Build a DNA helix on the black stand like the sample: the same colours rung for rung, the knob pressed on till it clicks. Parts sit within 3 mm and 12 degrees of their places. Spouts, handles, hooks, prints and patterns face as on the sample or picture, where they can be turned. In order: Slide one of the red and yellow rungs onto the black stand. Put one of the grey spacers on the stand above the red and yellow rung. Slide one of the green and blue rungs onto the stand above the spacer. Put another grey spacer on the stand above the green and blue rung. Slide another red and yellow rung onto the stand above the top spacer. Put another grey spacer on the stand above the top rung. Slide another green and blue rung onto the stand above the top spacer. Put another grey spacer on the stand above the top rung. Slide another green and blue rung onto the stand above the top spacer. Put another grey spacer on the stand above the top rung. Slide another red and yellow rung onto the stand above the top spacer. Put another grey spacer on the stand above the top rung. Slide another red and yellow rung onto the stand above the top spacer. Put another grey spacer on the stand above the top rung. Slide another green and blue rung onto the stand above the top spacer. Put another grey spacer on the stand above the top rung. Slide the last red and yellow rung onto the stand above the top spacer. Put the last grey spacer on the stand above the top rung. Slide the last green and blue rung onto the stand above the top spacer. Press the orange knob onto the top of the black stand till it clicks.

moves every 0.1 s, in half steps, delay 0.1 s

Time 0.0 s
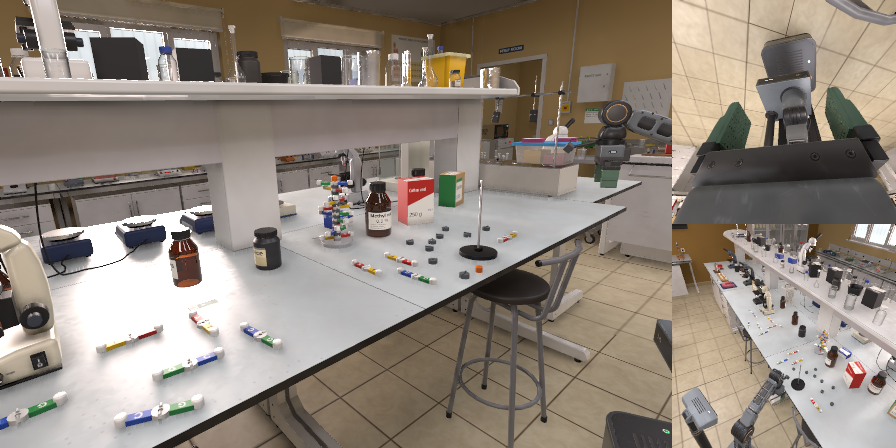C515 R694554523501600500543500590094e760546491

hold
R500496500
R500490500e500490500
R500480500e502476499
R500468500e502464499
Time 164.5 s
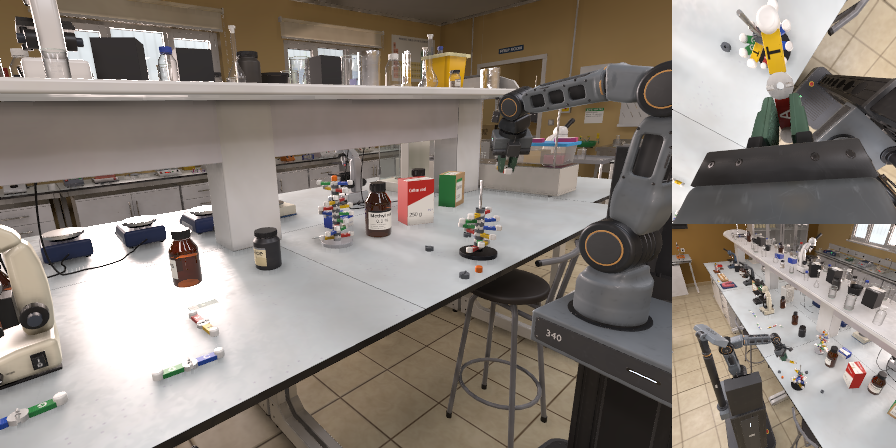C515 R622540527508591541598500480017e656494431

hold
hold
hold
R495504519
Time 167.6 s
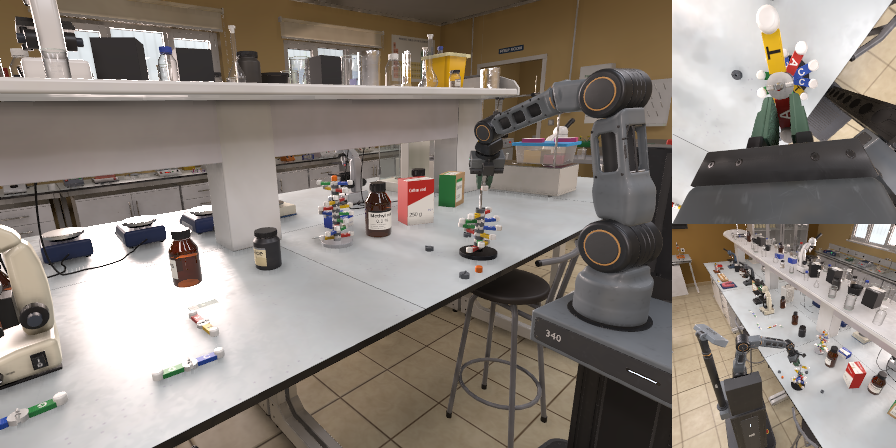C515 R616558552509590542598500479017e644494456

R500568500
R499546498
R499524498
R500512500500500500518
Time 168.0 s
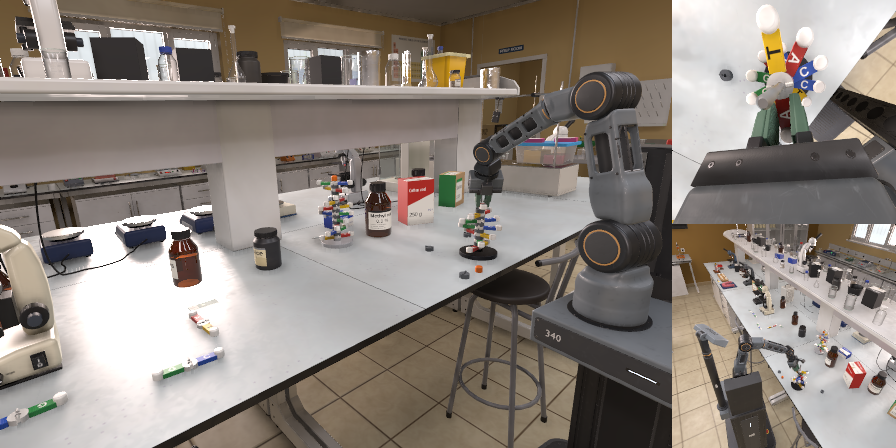C515 R616572553509591542598500479017e642495460

hold
hold
hold
hold
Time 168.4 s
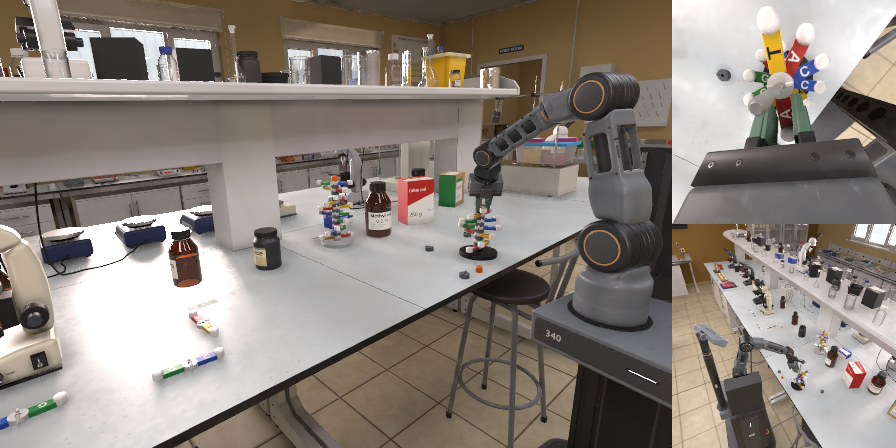C515 R616574553509590542598500479025e642495461

hold
hold
hold
R496488486496496500515
R492476472489490502500
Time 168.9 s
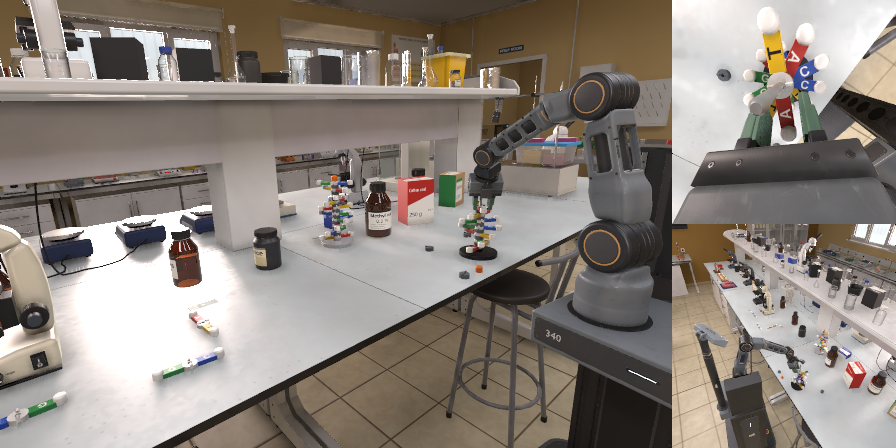C515 R616574552509591541598500479035e642495461

R489472458478476502500
R484478449466462502500
R478486436461448500500
R476496426461440498500
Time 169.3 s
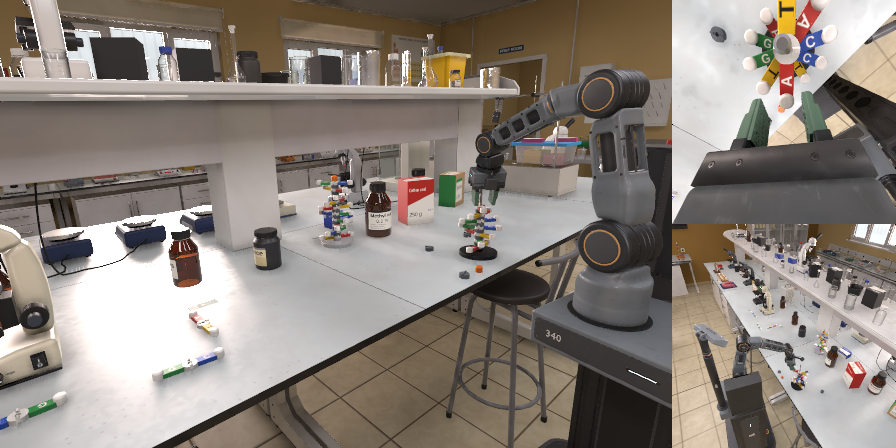C515 R613568543501597524600499500046e644494456

R473508420463434492500
R471520424465430488500
R473528439467430485500
R476534452470430481500
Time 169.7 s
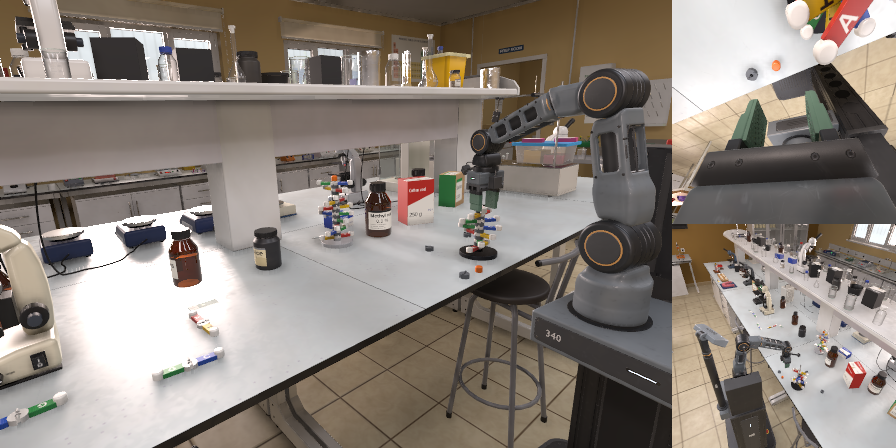C515 R607570527502600499588499548050e643494455

R478538464472430477500
R481542472476432475500
R485542479480432470500
R485542483485432467500
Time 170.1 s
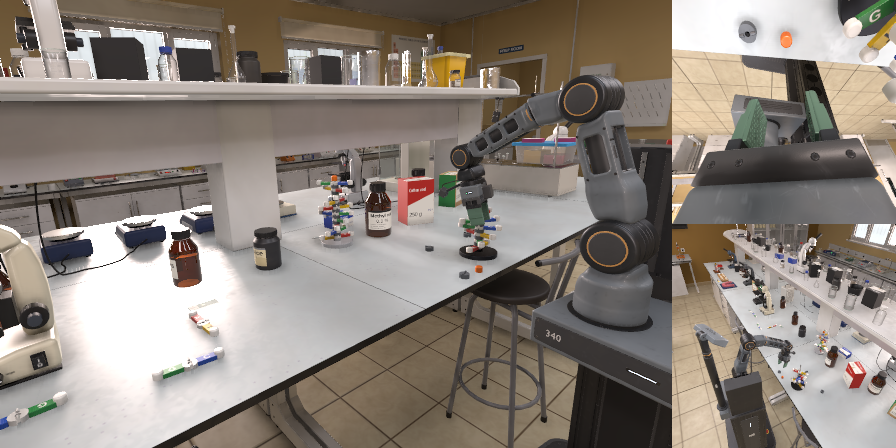C515 R603579519524596486552500585050e637496462

R485542486488432465500
R484540489492434463500
R483536491496434463500
R483536491502434461500
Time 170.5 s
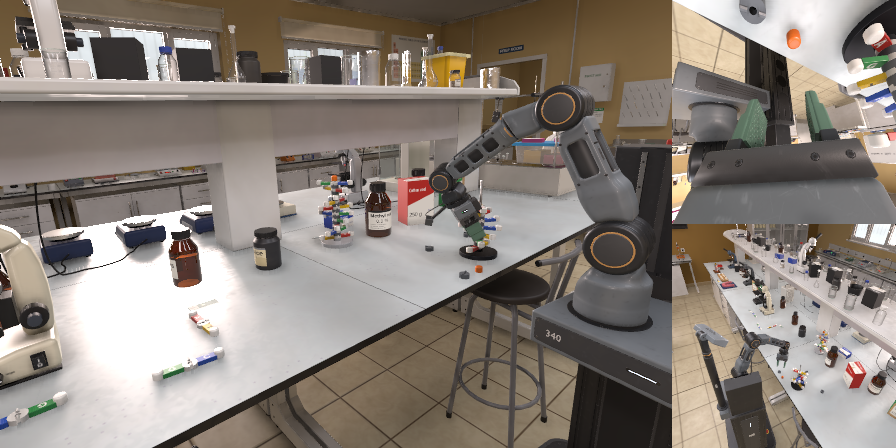C515 R600587517554584498504499600050e626500467

R480534491508432463500
R479534492512432465500
R480532493515432467500
R481532495518434471500
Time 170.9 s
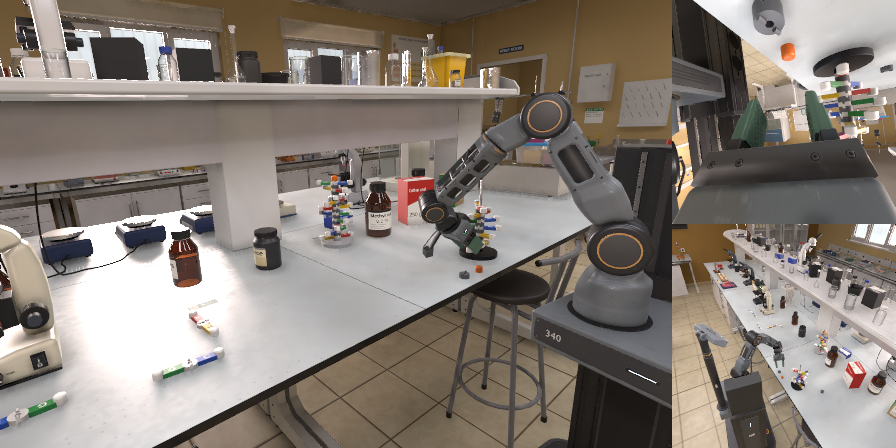C515 R595594515567566535455499589050e616504466

R482530497517440478500
R486530499514450485500
R491528501509466492500
R496526500505480497500
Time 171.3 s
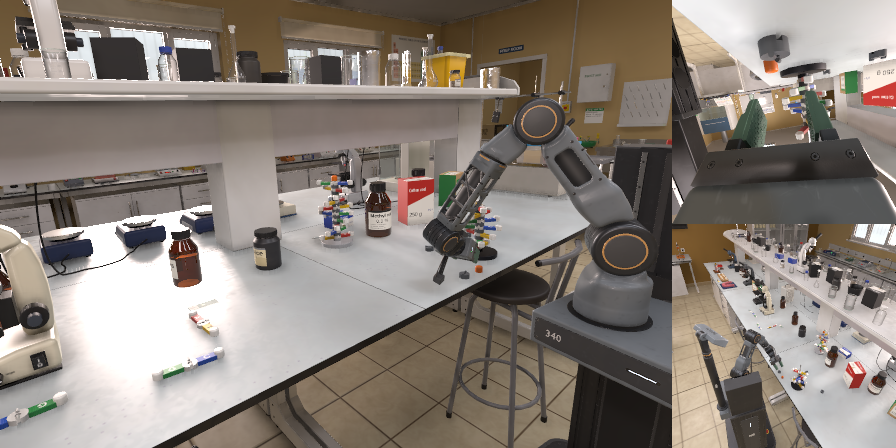C515 R592601515554551567423499563050e609506462

hold
R500504500
hold
hold
R501514502
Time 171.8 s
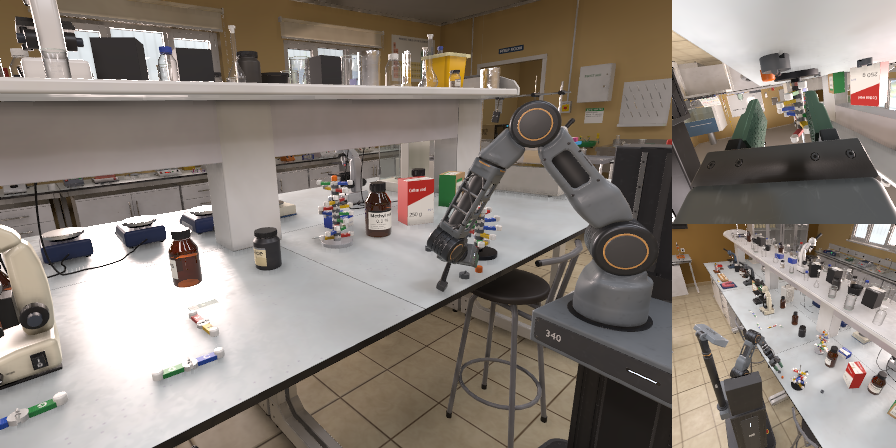C515 R592604515551549571419499559050e607507462

R501530502
R501534502
R500530500
R500522500
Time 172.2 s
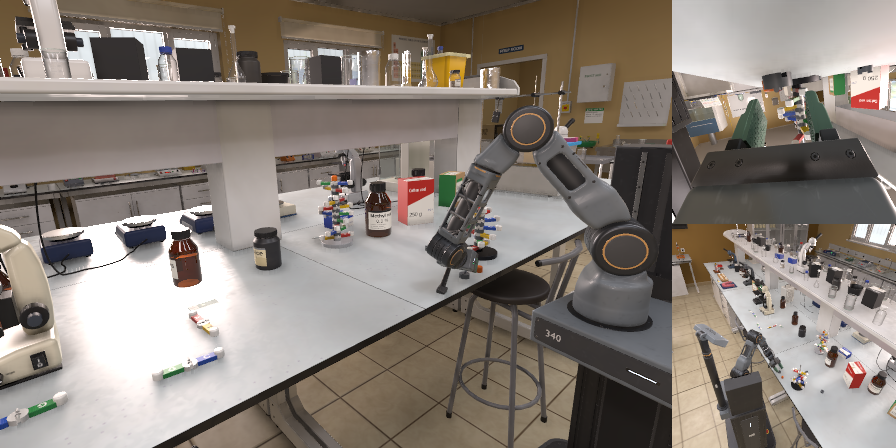C515 R592608515551549571419499559050e604510464

R499516498500500500460
R500508500500500500460
R500502500500500500460
hold
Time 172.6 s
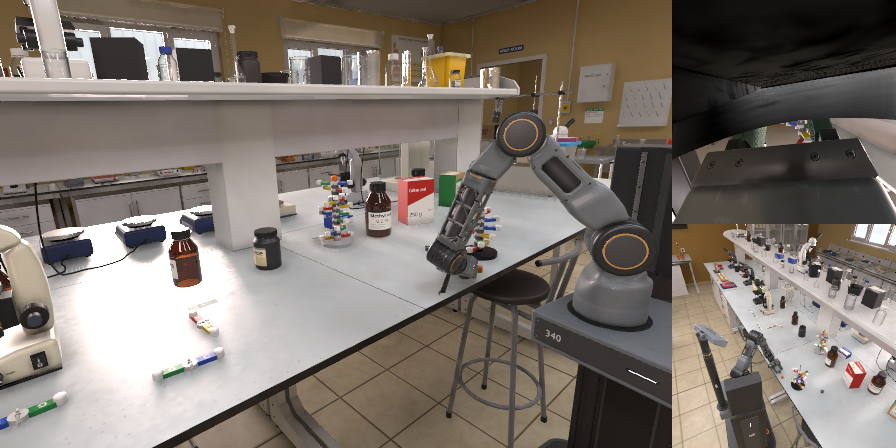C515 R592612515551549571419499559050e602512465

R500500500500500500460
R500500500500500500467
hold
hold
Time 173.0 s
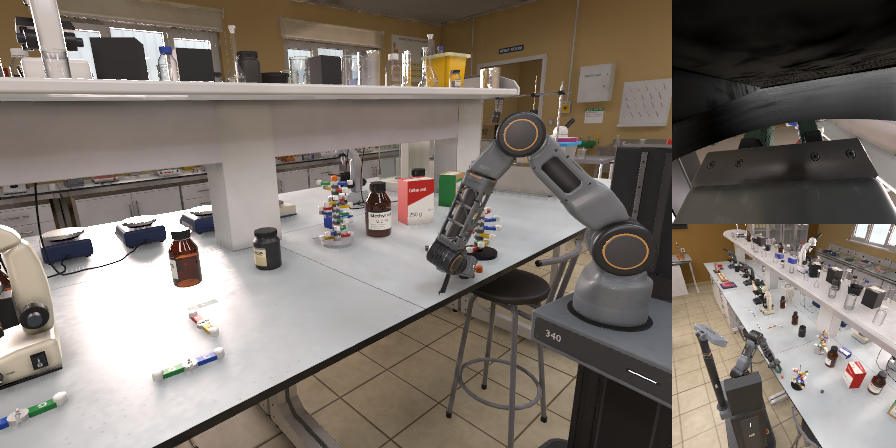C515 R592612515551549571419499559029e602512465

R500496500
R502480499
R504460502500504500500
R513432518500516500500
R522412536502528499500
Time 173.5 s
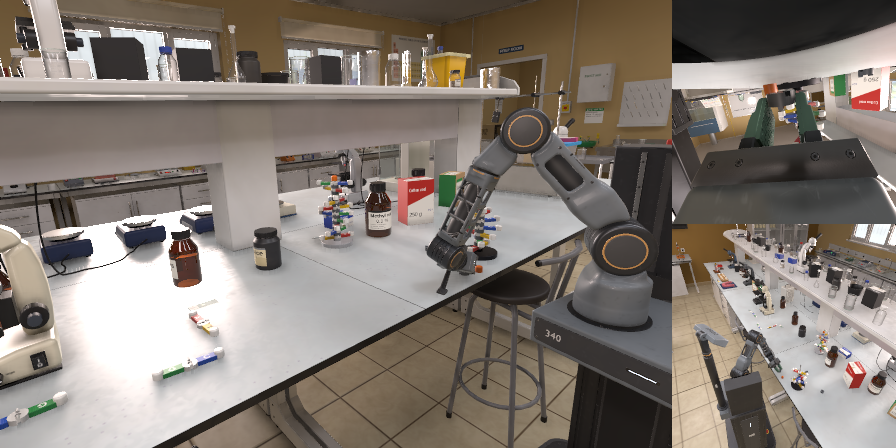C515 R592608515552549570420499560029e604510464

R531404551502534499500
R535406558502534499500
R537408562500532500500
R539408565498528501500
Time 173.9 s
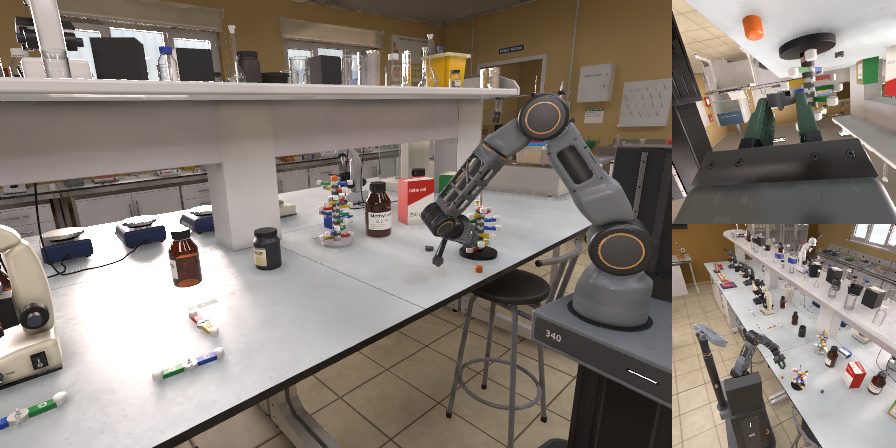C515 R598589525566549557435499576029e615504465

R538410563498524501500
R538412563499520503500
R538410563499516503500
R539410565499512503500
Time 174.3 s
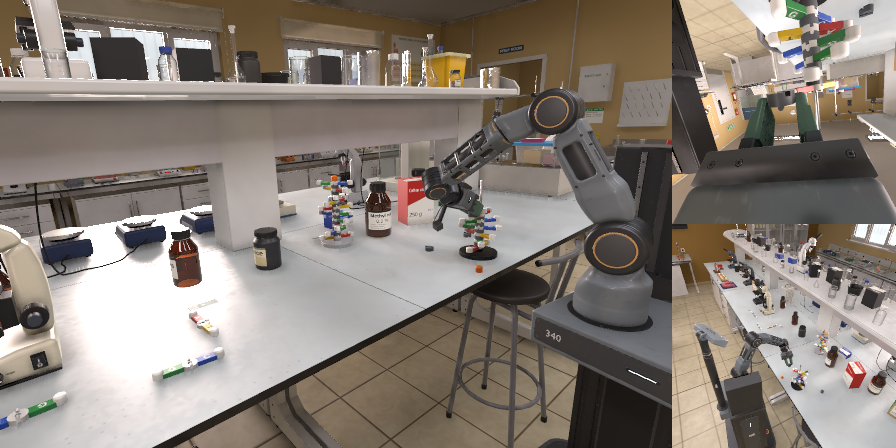C515 R606569538575551542451499587029e623501468

R539410565502508499500
R539412565502506496500
R536428560501504495500
R531450551502504496500
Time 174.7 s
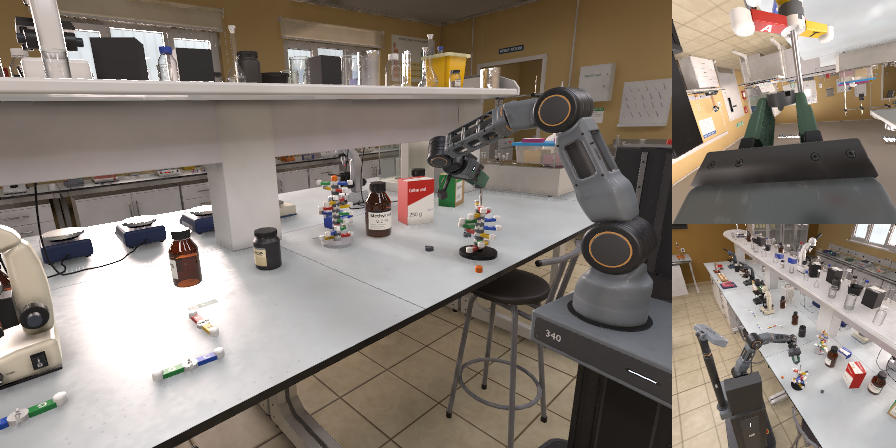C515 R615550552577552536458499591029e627501471

R520484533502502496500
R508514514
R501518502
hold
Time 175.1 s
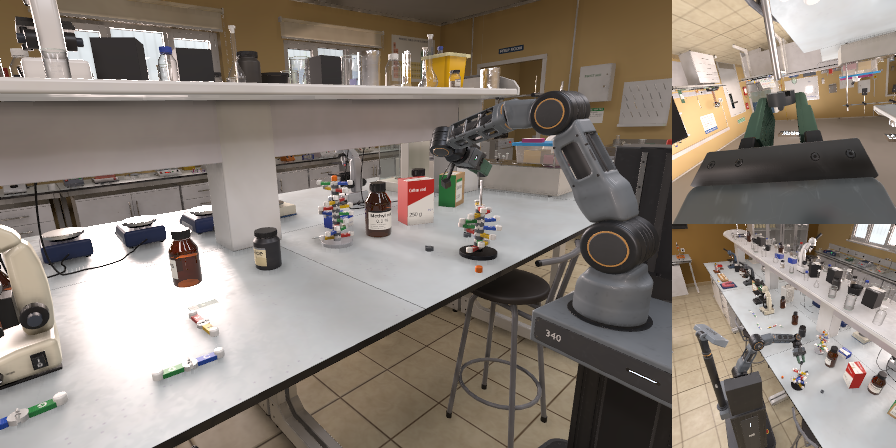C515 R619545560579550535460499591029e627502475

hold
hold
hold
R500502500500502500500
R500504500
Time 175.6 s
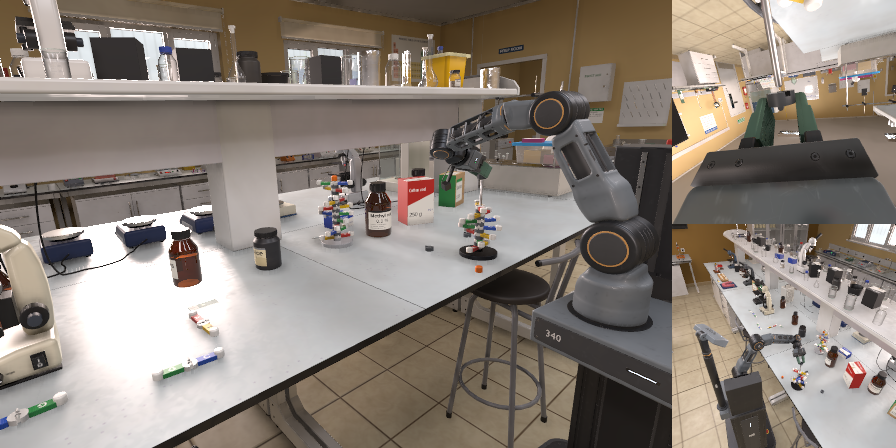C515 R619546560579550536460499591029e627503475

R498506501
R499510498
R499512498
R500510500
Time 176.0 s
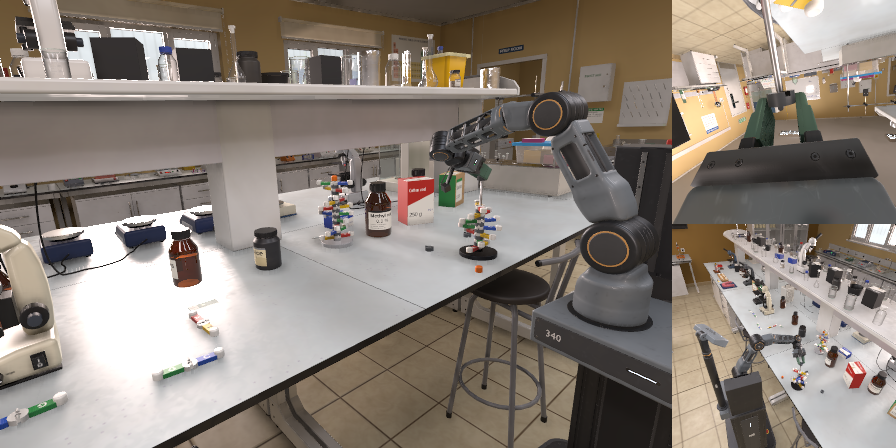C515 R619548560580550535460499592029e627503475

R500510500
R500510500
hold
hold
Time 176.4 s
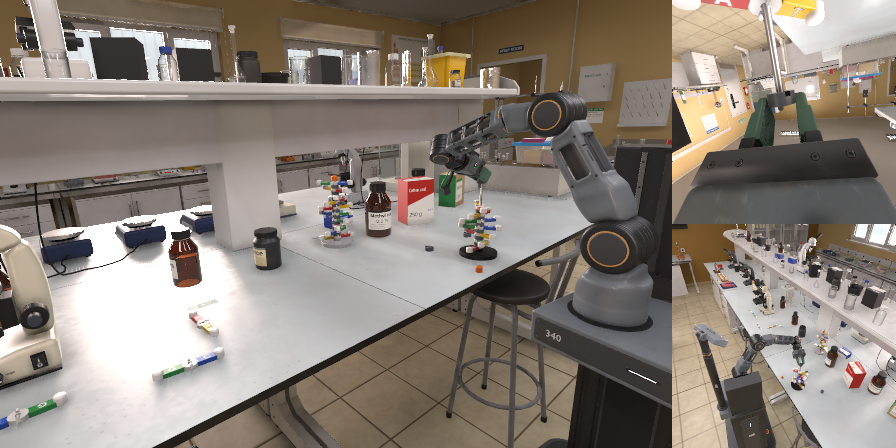C515 R619550560580550535460499592029e627503476

hold
R500520500
R500544500
R500564500
R500572500
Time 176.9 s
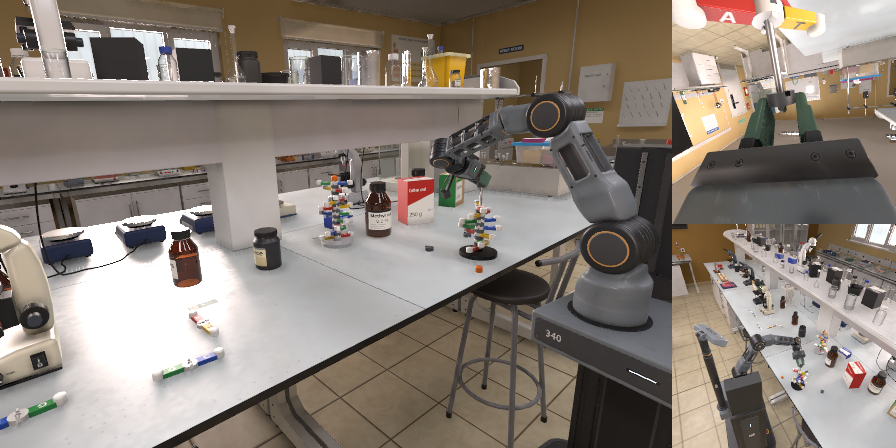C515 R619554560580550535460499592029e626504477

R500560500
R500540500
R500520500
R500510500500500500516
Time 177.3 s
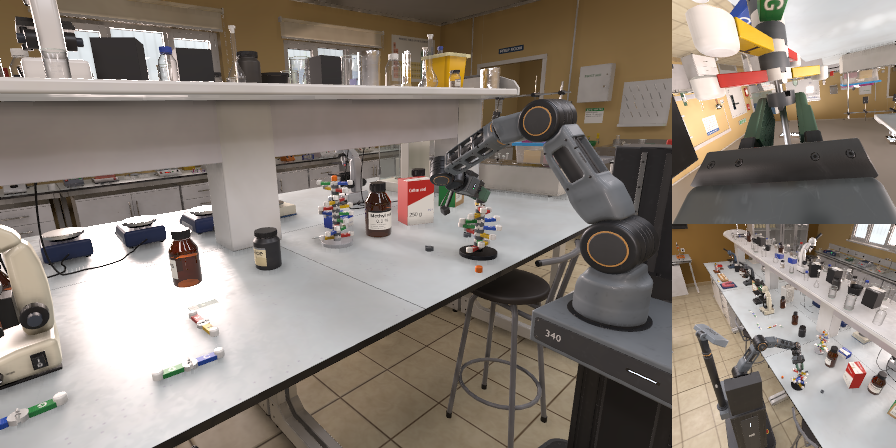C515 R619567560580549535460499592029e624506480

R500504500
hold
hold
hold
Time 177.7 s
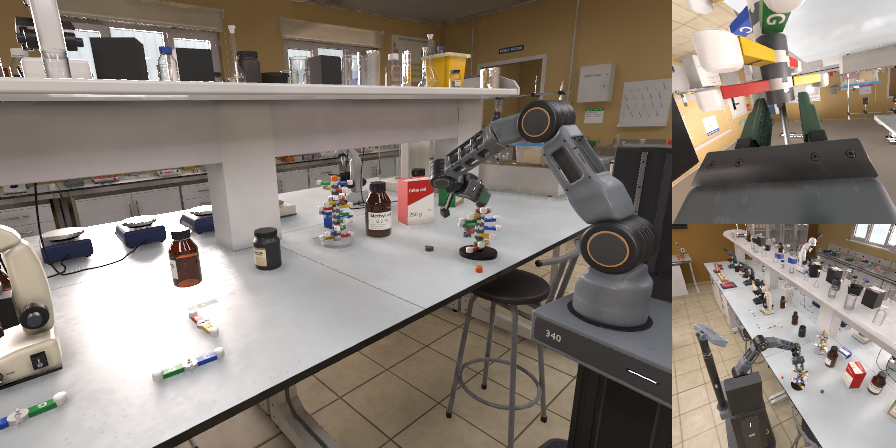C515 R619568560580549535460499592039e623507480

hold
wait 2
R484486493499500503495
R466476483497500507500
R437478461493498516500
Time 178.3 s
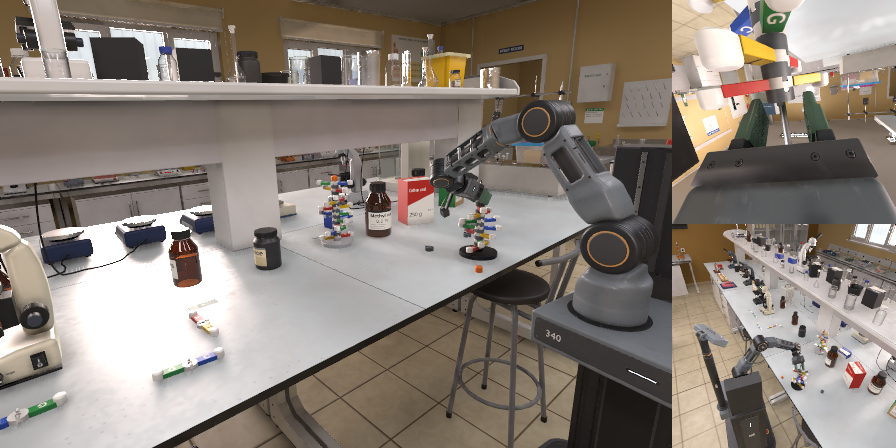C515 R618567560579550535460499592045e623507480

R413490440489496525500
R402502426487496529500
R399514421485496530500
R398522419485496530500
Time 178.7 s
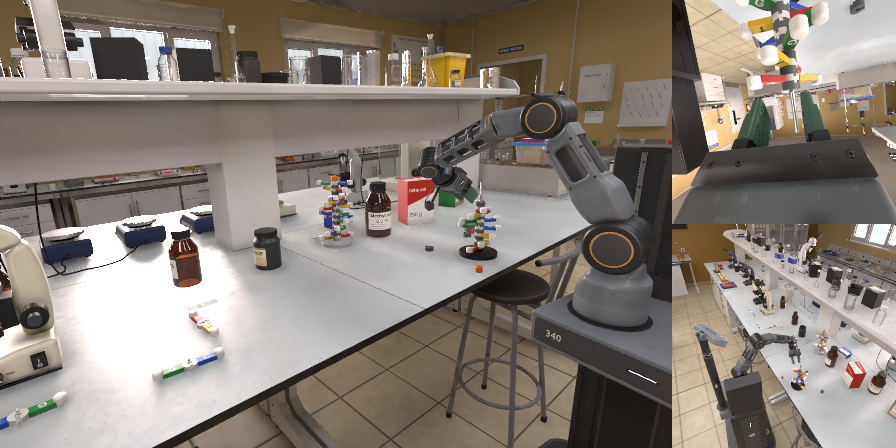C515 R602565548570564533458499591040e621504474

R398526419487498529500
R398528419486498527500
R399528421486496527500
R397528417485496530500
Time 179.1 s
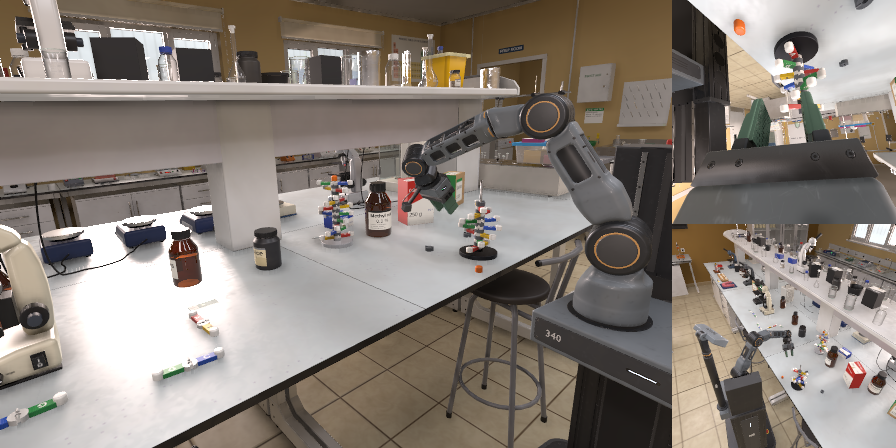C515 R580570531554579527456499590040e617504469

R398526416485498530500
R397526417482496529500
R397526417482496529500
R398526419484496531500
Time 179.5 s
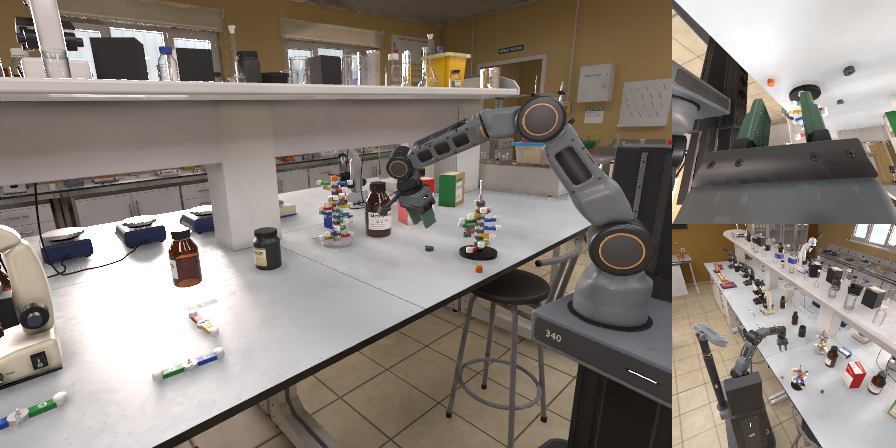C515 R559575513536591519453500588040e612505465

R397526417484496531500
R397526417482498529500
R397526417482498529500
R398524419484496528500
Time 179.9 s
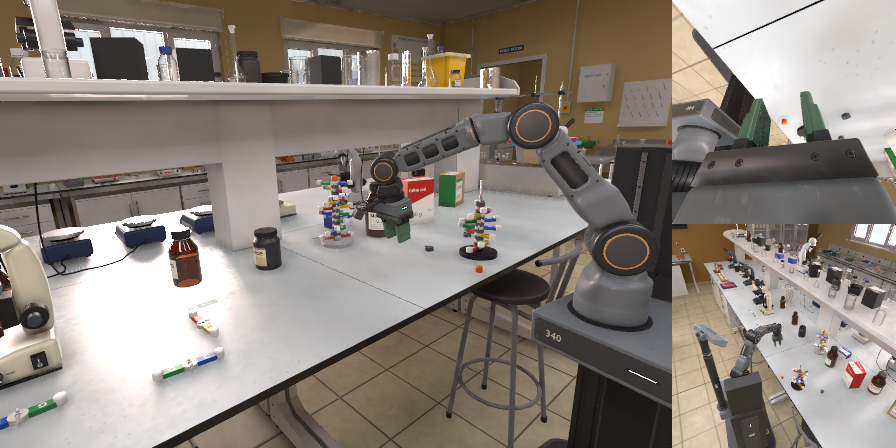C515 R537580495515598508451501587040e605509462

R397524417484496528500
R397524417484498528500
R397524417484498528500
R397524417482496529500
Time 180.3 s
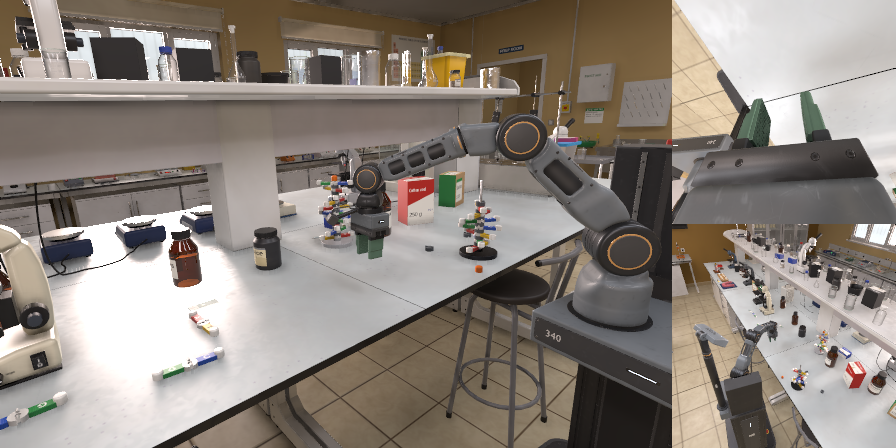C515 R516585478496600497448501586040e597514458

R398524419482496529500
R410520428483496526500
R425514440485498525500
R447510457486498523500
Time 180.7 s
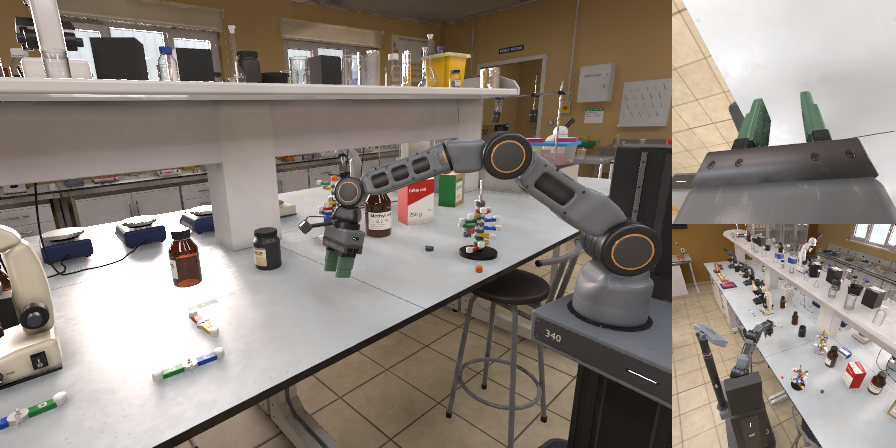C515 R495590460477596484446501584040e588523455

R467506476490498518500
R485504490495500510500
R495500499498500504500
R500500500
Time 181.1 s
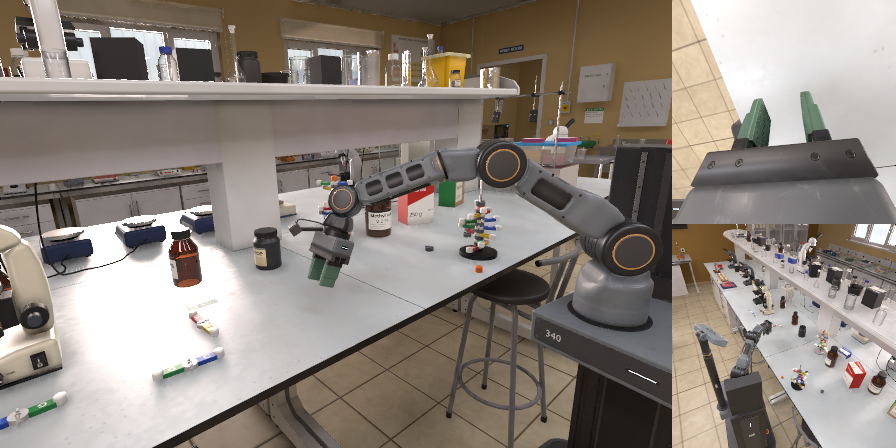C515 R487591454466591476445501583040e585526454

hold
hold
B506500500
B517500500
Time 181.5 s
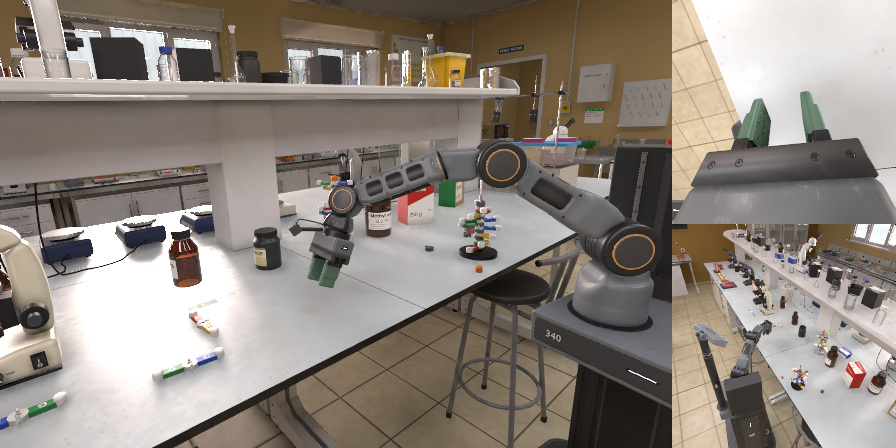C515 R487591454466591476444501583040e585526454

B530500500
B542500500
B551500499
B558500499
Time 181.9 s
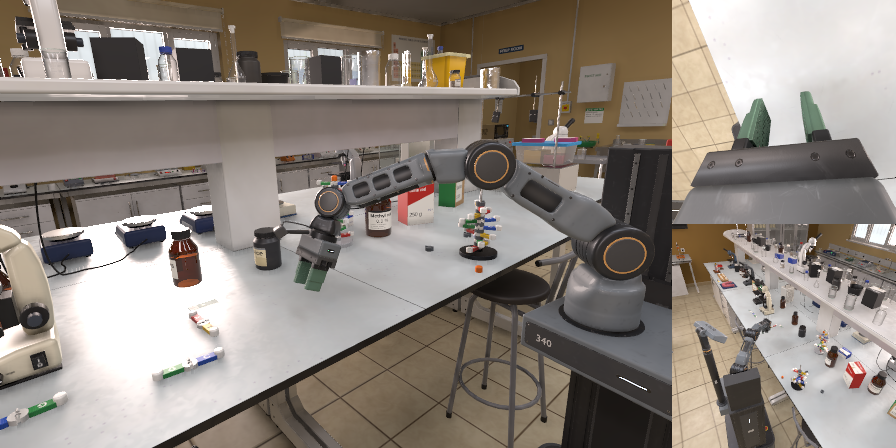C515 R477591448466591476444501583040e575526448

B562500499
B565500499
B565500499
B562500499
